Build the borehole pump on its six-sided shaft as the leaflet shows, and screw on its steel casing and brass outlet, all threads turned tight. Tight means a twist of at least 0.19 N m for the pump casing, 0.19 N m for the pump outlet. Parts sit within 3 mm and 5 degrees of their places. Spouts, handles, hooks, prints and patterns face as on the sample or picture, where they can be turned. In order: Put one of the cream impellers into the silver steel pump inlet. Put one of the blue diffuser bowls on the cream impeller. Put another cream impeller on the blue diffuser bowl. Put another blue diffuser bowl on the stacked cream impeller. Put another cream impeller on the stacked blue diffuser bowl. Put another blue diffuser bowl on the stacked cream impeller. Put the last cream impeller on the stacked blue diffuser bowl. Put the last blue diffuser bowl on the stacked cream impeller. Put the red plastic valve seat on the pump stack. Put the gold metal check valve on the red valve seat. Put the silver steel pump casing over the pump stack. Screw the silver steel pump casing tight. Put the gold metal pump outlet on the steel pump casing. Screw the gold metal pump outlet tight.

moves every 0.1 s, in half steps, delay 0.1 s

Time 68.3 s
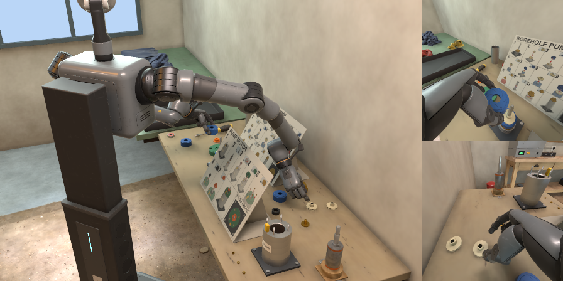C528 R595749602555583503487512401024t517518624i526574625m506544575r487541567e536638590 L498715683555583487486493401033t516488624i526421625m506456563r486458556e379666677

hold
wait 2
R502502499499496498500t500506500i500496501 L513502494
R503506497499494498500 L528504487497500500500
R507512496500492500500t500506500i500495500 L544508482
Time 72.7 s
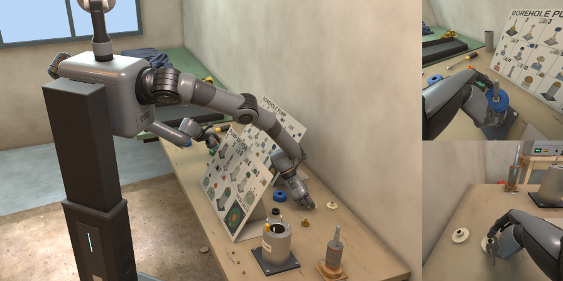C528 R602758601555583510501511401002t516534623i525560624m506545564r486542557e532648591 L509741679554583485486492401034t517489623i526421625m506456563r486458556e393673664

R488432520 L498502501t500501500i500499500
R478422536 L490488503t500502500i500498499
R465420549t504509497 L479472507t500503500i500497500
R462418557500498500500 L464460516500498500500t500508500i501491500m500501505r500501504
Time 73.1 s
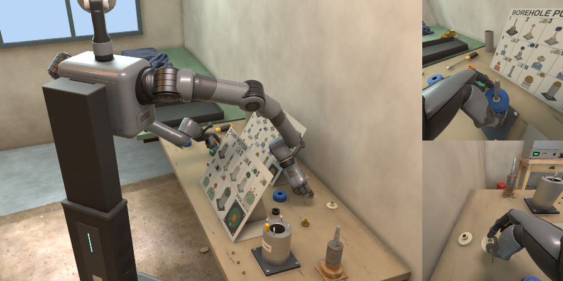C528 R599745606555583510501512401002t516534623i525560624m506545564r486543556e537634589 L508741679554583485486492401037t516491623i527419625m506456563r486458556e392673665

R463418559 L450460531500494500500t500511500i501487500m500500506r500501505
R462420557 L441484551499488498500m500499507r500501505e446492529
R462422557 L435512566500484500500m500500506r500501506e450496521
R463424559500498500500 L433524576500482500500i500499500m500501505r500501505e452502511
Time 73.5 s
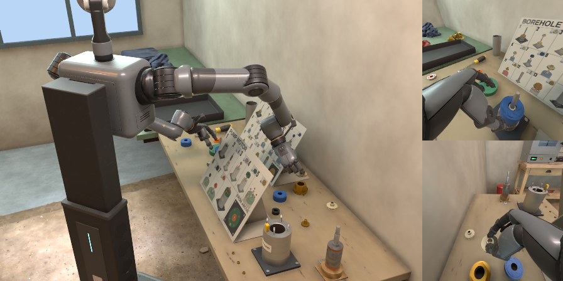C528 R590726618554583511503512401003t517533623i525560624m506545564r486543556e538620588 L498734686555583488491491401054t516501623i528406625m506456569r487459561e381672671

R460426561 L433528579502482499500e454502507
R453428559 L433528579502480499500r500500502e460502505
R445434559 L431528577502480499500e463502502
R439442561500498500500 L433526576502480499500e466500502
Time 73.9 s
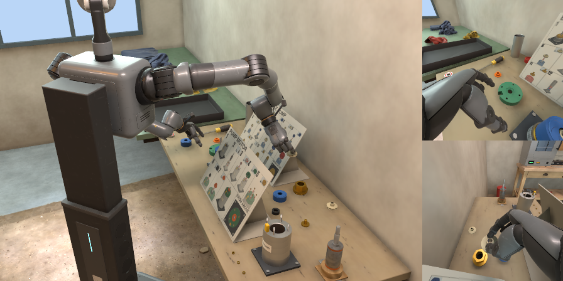C528 R579708633554583512504512401003t517533623i525560624m506545564r486543556e538610590 L481741705557582497507492401055t516503623i528405625m506457574r487460566e369672673

R431450562 L433526576502480499500e470500501
R427458560 L433526576500482500500e474500500
R423464561500498500500 L433526576500482500500e479500499
R420466558 L436526573502482499500e484500500
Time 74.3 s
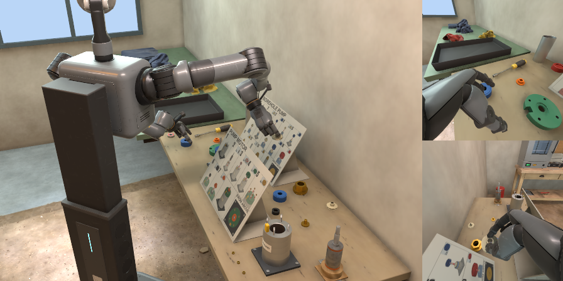C528 R566698644554583513505512401003t517533623i525560624m506545564r486543556e536607595 L468746720557582505519492402055t516503623i528405625m506457574r487460567e364672674

R420464558 L442522565502482499500e492500499
R419464559500498500500 L457516548503486500500
R420466558 L474510529501492502500
R420466558 L487506513500496500500
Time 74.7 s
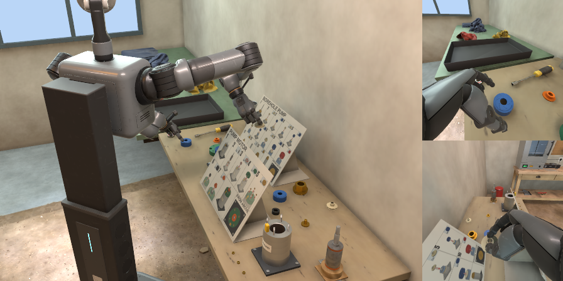C528 R548690657554583513507512401003t517533623i525560624m506545564r486543556e533606605 L456750735556582513531493405055t516503623i528405625m506457574r487460567e362672673

R419470556500498500500 L495502507
R415486551 L497500503
R413508548500498500500e460514564
R417538535
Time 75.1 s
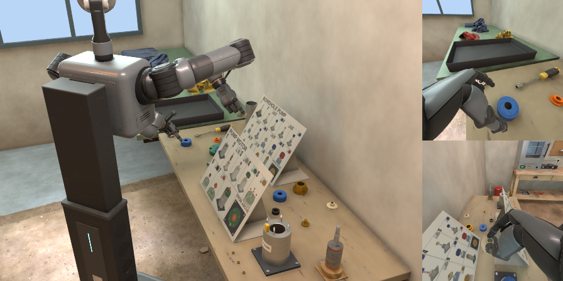C528 R529684670554583514508512401003t517533623i525560624m506545564r486543556e526606617 L454751737556582514533493406055t516503623i528405625m506457574r487460567e362672673

R424560521500498500500
R435578509
R443584503501498502500 L502500499
R448584499
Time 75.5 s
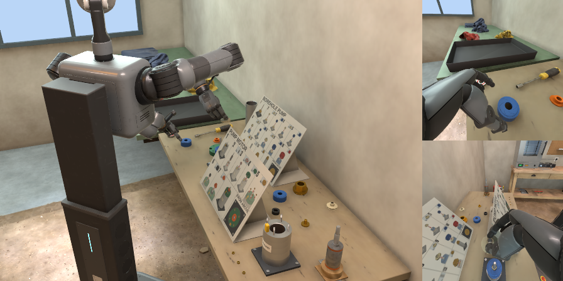C528 R511699675554583514509511401003t517533623i525560624m506545564r486543556e516618631 L454751737556582514533493406055t516503623i528405625m506457574r487460567e362672673

R452576498501498502500
R463556499
R477532501500498500500
R489516499
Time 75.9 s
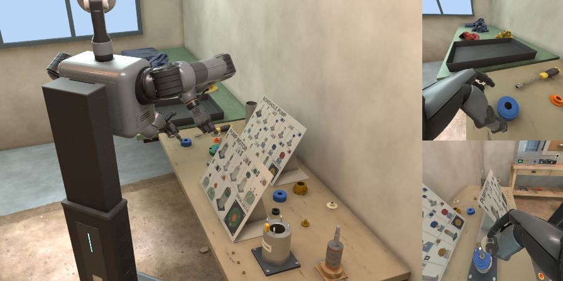C528 R502712675553583515510511401003t517533623i525560624m506545564r486543556e511626635 L454751737556582514533493406055t516503623i528405625m506457574r487460567e362672673

R496506498
hold
R500500500
hold
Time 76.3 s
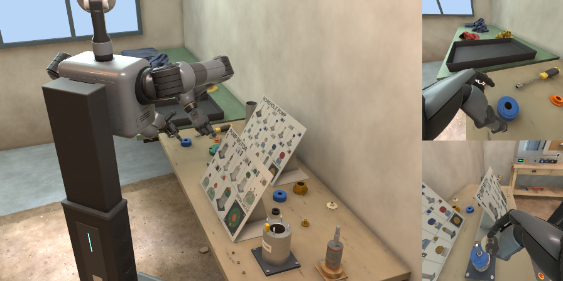C528 R501715675553583515510511401003t517533623i525560624m506545564r486543556e510627635 L454751737556582514533493406055t516503623i528405625m506457574r487460567e362672673

hold
R514498504504502502500 L504506499t501494500i500505500
R529496510507504502500 L510510500
R539502512508506504500 L514514499t500494500i499505500
R539508512508508504500 L517518499i500502500
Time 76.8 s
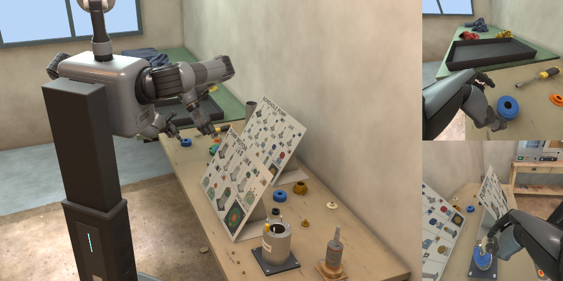C528 R503714676553583516509514401003t517533623i525560624m506545564r486543556e511627634 L455753737556582514533493406049t517498623i528409625m506457574r487460567e363673673

R524514507507504502500 L518522500t500493500i500506500m500500499r500500499
R507518502503500500500 L521524501t500498500i500502500m500499500r500501500
R500518500 L517520502t500501500r500500501
R498518501 L511514501m500500501r500500501
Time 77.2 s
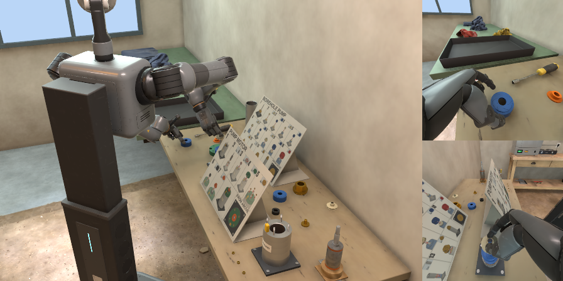C528 R509717678552584518505518402003t517533623i525560624m506545564r486543556e513628633 L459757737556582514533493406041t517493623i527414625m506457574r487460566e370675670

R497520500 L507512502i500499500
R499522498 L508512501
R499532498 L508512501
R500542500 L507510502
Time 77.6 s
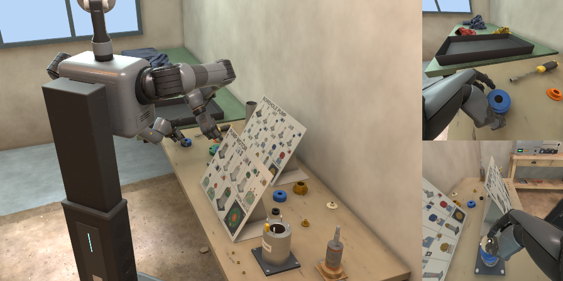C528 R509722678552583518505518402003t517533623i525560624m506545564r486543556e511631633 L461760737556582514533493406044t517495623i527413625m506456575r487460567e375676669

R500540500
R499530498
R499520498
R502514499
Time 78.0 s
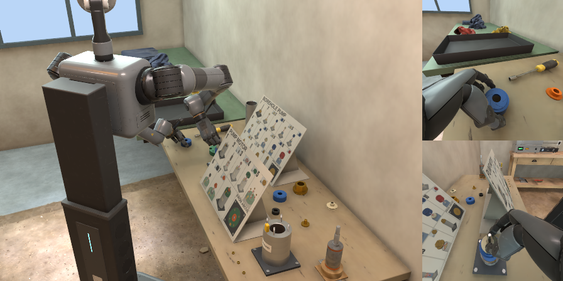C528 R509730678552583518505518402003t517533623i525560624m506545564r486543556e508636634 L462762738556582514533493406044t517495623i527413625m506456575r487460567e378676668

R500508500
hold
hold
hold
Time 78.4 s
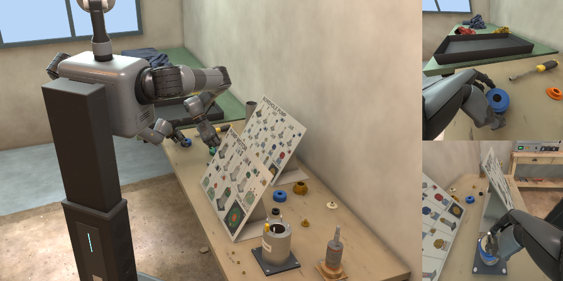C528 R509732678552583518505518402003t517533623i525559624m506545564r486543556e508637634 L462762737556582514533493406044t517495623i527413625m506456575r487460567e378676668

hold
R500500500
hold
hold
hold
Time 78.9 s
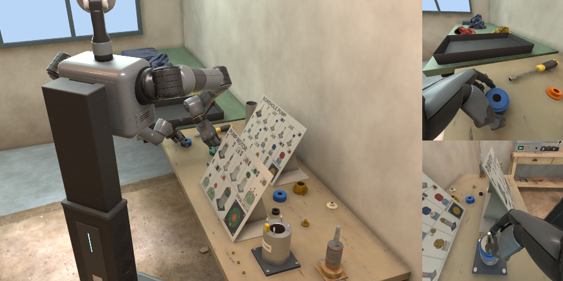C528 R509731678552583518505518402003t517533623i525559624m506545564r486543556e508637634 L462762737556582514533493406044t517495623i527413625m506456575r487460567e378676668

R500500500
hold
hold
hold
R500500500
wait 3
R500504500t501509498i499493498 L502502499t500498500i500502500
R500506500t501503499i500497499 L503502500t500493500i499507500
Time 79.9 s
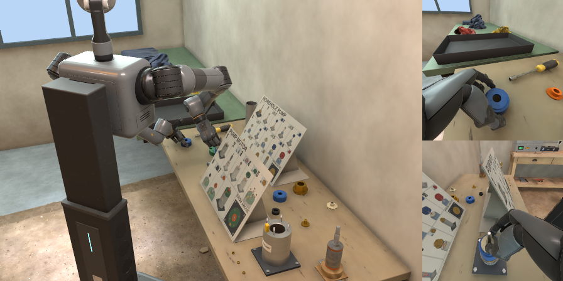C528 R509731678552583518505518402003t517533623i525559624m506545564r486543556e508637634 L462762737556582514533493406044t517495623i527413625m506456575r487460567e378676668

Rt500499500i500501500 Lt500499500i500501500
R499502498t500499500i500501500 Lt500495500i499504500m500500499r500500499
R492490496t500498500i500502500 Lt500499500i500502500m500499500
R485472494t500498500i500503500 L500500500t500497500i499505500m500500501
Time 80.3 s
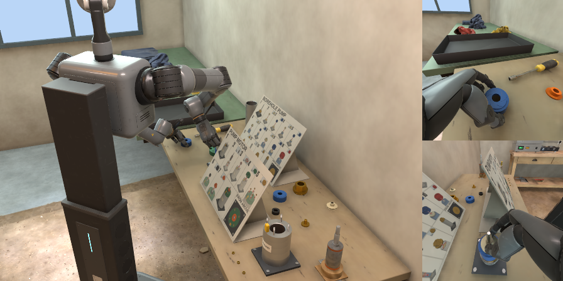C528 R508731678552583518505518402006t517531623i525561624m506545564r486543556e508637634 L463762738556582514533493406037t517490623i527417625m506456574r487460567e378676667

R479448494t500495500i500505500m500500501r500500501 Lt500497500i500505500m500500501
R483430496t500489500i501511500m500499505r500499505 L499498498t500501500i500501500
R504416505500496500500i501510501m500500506r500497506 L500488500t501496500i500504499m500500499
R527408514499494498500m500500506r500498507 L502474499t501490500i500509499m500500497r500500497
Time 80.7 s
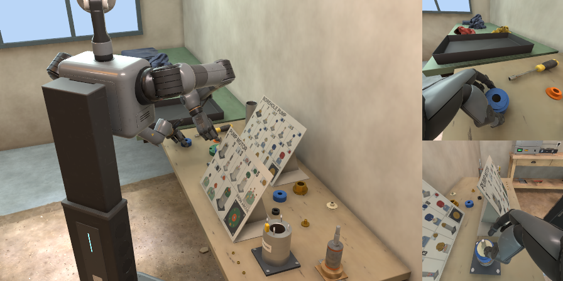C528 R505716678552583519507518402020t517521623i526571624m506544568r487541561e513627633 L462761738556582514533493406036t517490624i527420625m506456575r487460566e378676668

R542404517499492498500m500500506r500499505 L508454488500502500500t501486499i499512498
R549406512499492498500i500501500 L515440474500506500500m500500497r500500497
R559418496499492498500m500500503r500500502 L529438453500512500500t501486498i499514498m500500497r500500497e466486518
R572434480499490498500 L542442434500518500500m500500497r500500497e477488516
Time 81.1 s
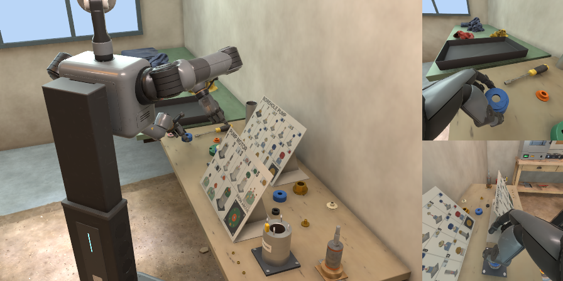C528 R514698680551583522513518402023t517519623i526574625m506544574r487540566e517617629 L465751734556582512530493405033t516488624i527421625m506456571r487460563e371675670

R582460461499490498500 L550446425500520500500t502487499m500500497r500500497e488492510
R588484446497492497500 L551450424500520500500t503487499m500500497r500500497e495494507
R587500436497492497500 L551450427500520500500e501494507
R583508434499492498500 L548450427500518500500m500500497r500499498e506494508
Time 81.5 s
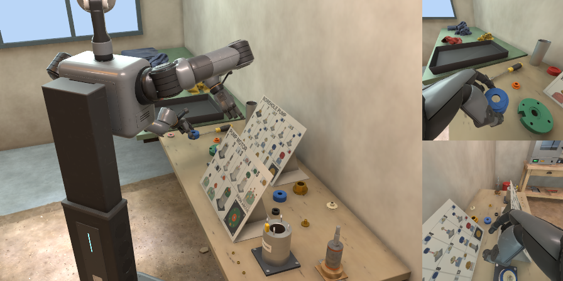C528 R535691669551583525521516404024t517519623i526574625m506544575r487540566e529606613 L477738715558582502514493401033t516488623i526421625m506456567r487460559e368672673

R582510433499492498500 L548448427500518500500e509492508
R582510433499494498500 L548448427499520498500e516492507
R582510433500494500500 L548448427499520498500m500499498r500499499e518492506
R582510433499492498500 L548448427500520500500e525490505
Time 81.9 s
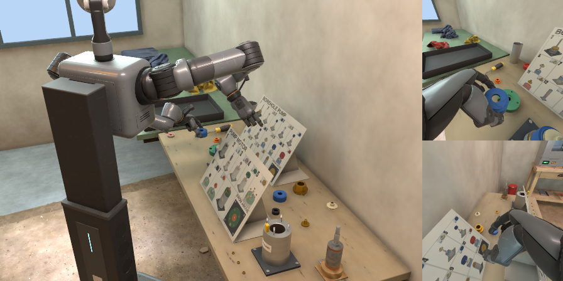C528 R551693656550582527526516405024t517519623i526574625m506544575r487540567e534604601 L486728700558581495501493400033t516488623i526421625m506456565r487459557e370671675

R583514434499492498500 L545452429500518500500e527492504
R580518434499492498500 L542456437500516500500e528492503
R578526434499492498500 L530468455500512500500e523494502
R574538436499492498500 L518480472500508500500
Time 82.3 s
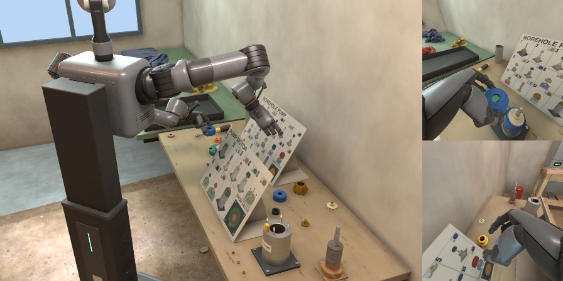C528 R569697642549582530532515406024t517519623i526574625m506544575r487540567e537603585 L496718686557582488488493401034t516488623i526421625m506455564r487458557e376669675

R567550437499492498500 L508490488
R563558441499492498500 L503496495
R560564443499492498500 L502498499499502498500
R557566443502492499500
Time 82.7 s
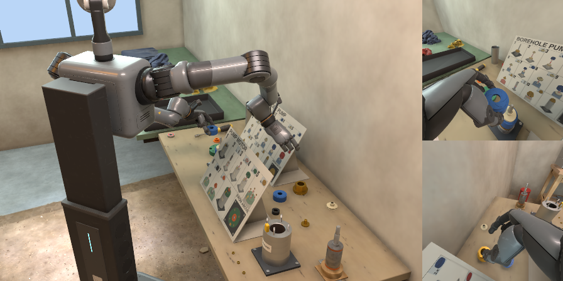C528 R585709628548582532538514408024t517519623i526574625m506544575r487540567e538606578 L498716683556582486486493401034t516488623i526421625m506455564r487458557e378669676

R555568441502492499500 L498500501500500500500
R555570441499492498500
R557570443499492498500
R557568443500492500500e503542516
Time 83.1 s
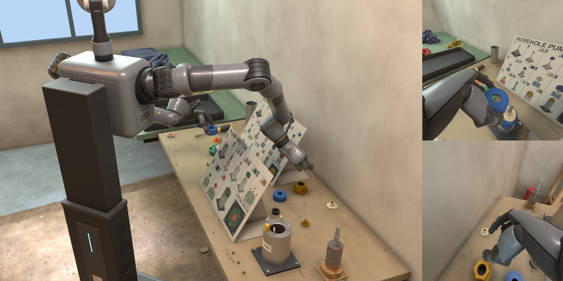C528 R597724616546582535543513411024t517519623i526574625m506544575r487540567e539612577 L498716683556581486485493401034t516488623i526421625m506455564r487458557e377669676

R555568444500492500500
R554568446499492498500
R552566447499492498500
R547558451500494500500
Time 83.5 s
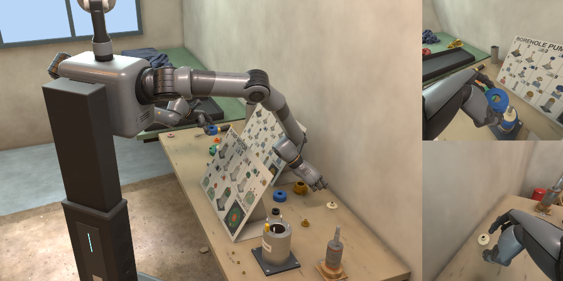C528 R610740604545582537549512414024t517519623i526574625m506544575r487540567e539624580 L498716683556581486485493401034t516488623i526421625m506455564r487458557e377669676

R535542464500496500500
R522526479500496497500
R511512491
R502506496500500500500
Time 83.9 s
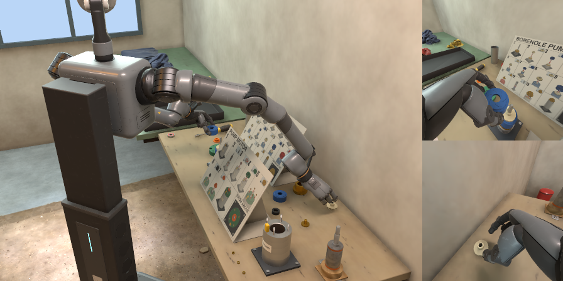C528 R617748597544581539552512416024t517519623i526574625m506544575r487540567e537636581 L498716683556582486485493401034t516488623i526421625m506455564r487458557e378669676

hold
R500500500 Lt504486499r500499500
hold
hold
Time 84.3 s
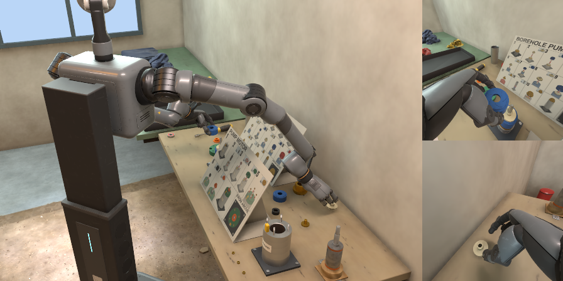C528 R618749597544581539552512416024t517519623i526574625m506544575r487540567e537637581 L498716683556581486485493401034t517488623i526421625m506455564r486457557e377669676

hold
R504508502t500504500i500495500 L515500493498500501500
R508516506 L531502487
R512522508i500495500 L547508482498500504500
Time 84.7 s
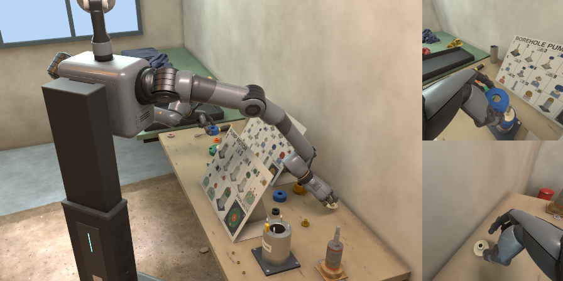C528 R618750597544581538552512416019t517522623i526570625m506544575r487540567e536639582 L501716681556582485485492401034t518488623i526421625m506455564r486457557e381669674

R515522511t500503501i500497500 L553516480t501486499e560496482
R513524510t500500501i500499500 L537534485e542500481
R513524510t500505500i499494499m500500499r500500499 L512554495e518510480
R509518511t500501500i500499500m500499500r500501500 L497560500500500500500
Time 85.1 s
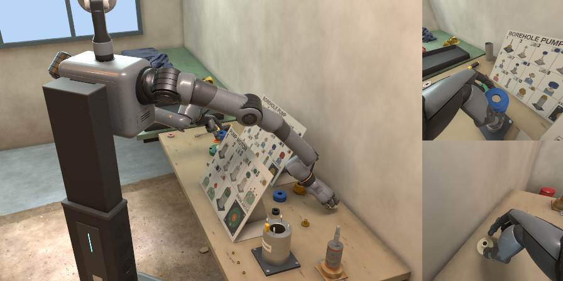C528 R622756599543581539552512415015t517524624i525566625m506544574r487540566e532650584 L509724678554583485486492401034t517488623i526421625m506455564r486457557e390669670

R508514509t500501500i500501500r500500501 L496554501
R508512506m500500501r500500501 L497544500
R505512503 L500530497
R504506502 L500522500
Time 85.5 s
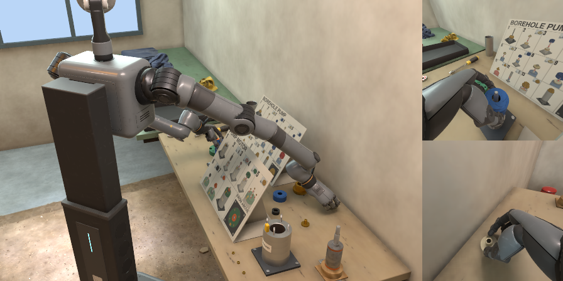C528 R623758601543581539552512415014t517525624i525567625m506544575r487540567e529657584 L509733679554583485485492401034t517488623i526421625m506455564r486457557e391672667

L500514500
L498506501
hold
R500502500 L500504500
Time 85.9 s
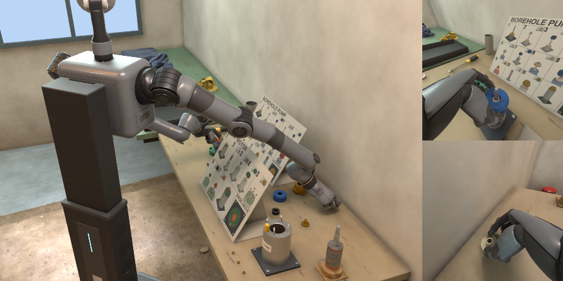C528 R623759601544581539552512415014t517525624i525567625m506544575r487540567e527659585 L509735679554583485485492401034t517488623i526421625m506455564r486457557e391673666

hold
hold
Rt500504500i500498500
Rt500506500i500496500
R500500500t500506500i500496500
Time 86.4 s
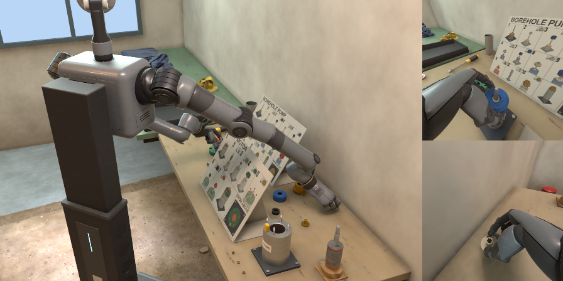C528 R623759601544581539552512416013t517526624i525567625m506544575r487540567e527659585 L509735679554583485485492401034t517488623i526421625m506455564r486457557e391673666

Rt500505500i500496500
R500500500t500504500i500496500
Ri500496500
Rt500503499i500498499
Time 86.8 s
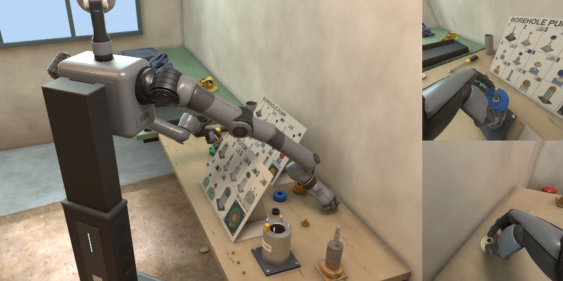C528 R623759601544581539552512416004t517532624i525562625m506544575r487540567e527659585 L509735678554583485485492401034t517488623i526421625m506455564r486457557e391673666

Rt501507498i500494498m500500498r500500498
Rt501511496i499490496m500500497r500500497
Rt501511496m500500497r500500497
Ri499489496m500500497r500500497 L500500500
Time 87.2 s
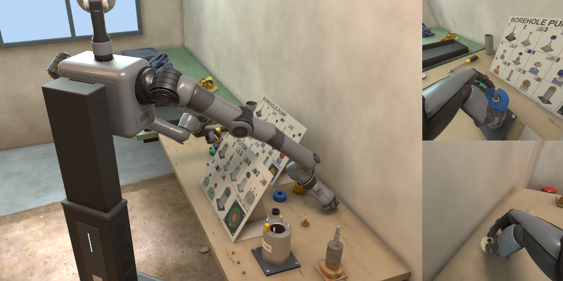C528 R623759601544581539552512416002t516535623i525561624m506544573r487540565e527659585 L509735678554583485485492401034t517488623i526421625m506455564r486457557e391673666

Rm500500497r500500497
Rt503510497m500500497r500500497
Rm500500497r500500497
L500500500
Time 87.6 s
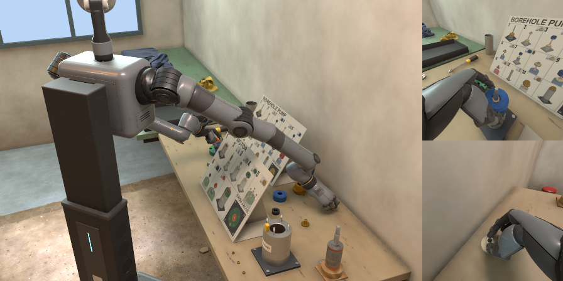C528 R623759601544581539552512416001t516535623i525561624m506544569r487540561e527659585 L509735678554583485485492401034t517488623i526421625m506455564r486457557e391673666

Rm500500497r500501497
hold
Rm500500497r500501498
Lt502487499i499513499
R500492500 L500502500t501494500i500506500
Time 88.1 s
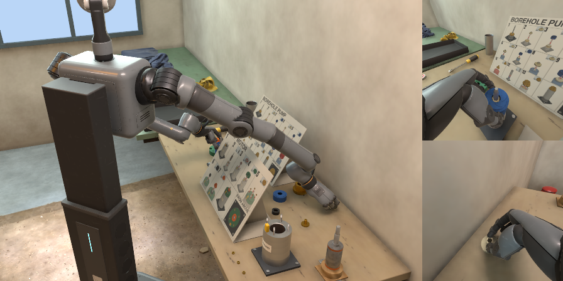C528 R623759601544581539552512415001t516535623i525561624m506544564r487542557e527659585 L509735678554583485485492401034t517488623i526421625m506455564r486457557e391673666

R500480500t503510497m500501499r500501499 L500504500t500501500i500500499
R497458505 Li500499500
R487436513500502500500 Lt500501500i500498500
R472420523500506500500 L494492502t500502500i500498500
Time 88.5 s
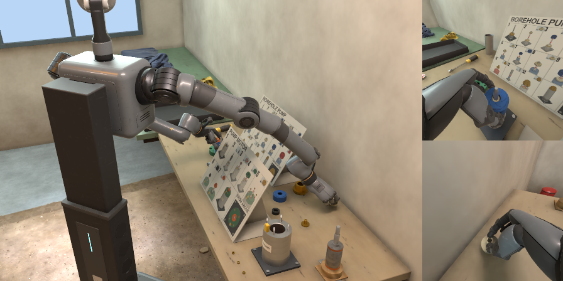C528 R623752602544581539552512416002t516535623i525561624m506545564r486542556e532650584 L509736678554583485485492401036t517490623i527419625m506455564r486457557e391673666

R457416536498508501500 L485478504t500503500i500497500
R449414545498508501500 L472462510t500508500i501492500m500501505r500502504
R446414547500508500500 L459448516501502502500i501492500m500502507r500502506
R447416549500508500500 L443448526504506505500m500501507r500502507e442478545
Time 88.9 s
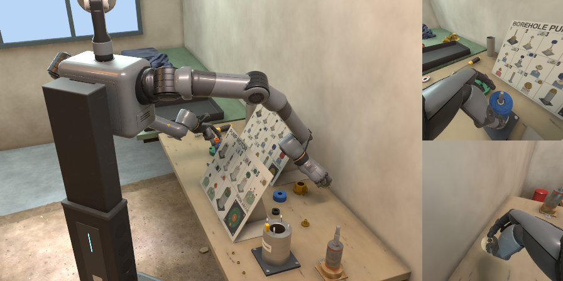C528 R613734610546581536547512413002t516535623i525561624m506545564r486543556e539626583 L504730680554583485485492401045t516495624i527413625m506456566r487458559e387673668

R448416550500508500500 L428458538508512509500m500500506r500501505e431468552
R448418550500508500500 L418466549509516511500r500500504e424462549
R448418550500506500500 L417468553510518512500m500499503e422456544
R444422551500506500500 L415468551510518512500e422452538
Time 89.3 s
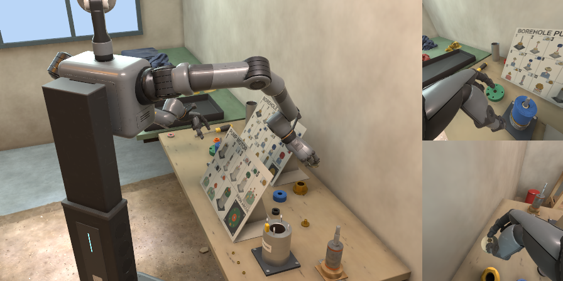C528 R602716620548581534542512410002t516535623i525561624m506545564r486543556e539611578 L488721689547587485477496403049t516499624i528409625m506457574r487460566e372666678

R438428554500508500500 L417468550510518512500m500500501e424446534
R430438557498508501500t504510497i499489496 L417468550510518512500e426442527
R425448559498508501500 L417470550509516514500e428438520
R417460560500508500500 L417470550509516514500e432436515
